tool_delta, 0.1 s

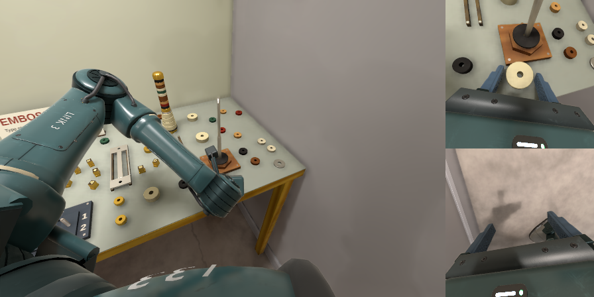R 324 955 -276, -3 98 -19, -83 -13 -54, 110. L -8 436 338, -2 71 71, 100 0 3, 65. Base. Head 21 42. Camera 1275, 0 67 74, 100 0 0

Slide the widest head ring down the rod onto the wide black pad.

R500500500 L501500501500500500480 B500500500 E500499
